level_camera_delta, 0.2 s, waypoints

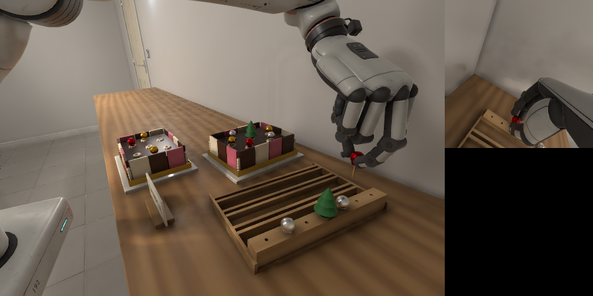R 229 178 347, 0 100 0, 40 0 -92, 14, tips 22 47 177, 33 82 178, 9 82 178, -14 58 84, -30 58 76. Camera 1121, -3 41 91, 100 6 0

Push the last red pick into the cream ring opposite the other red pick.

R460483526500501500486t500511497i499496499m500495498r499501497l500501498
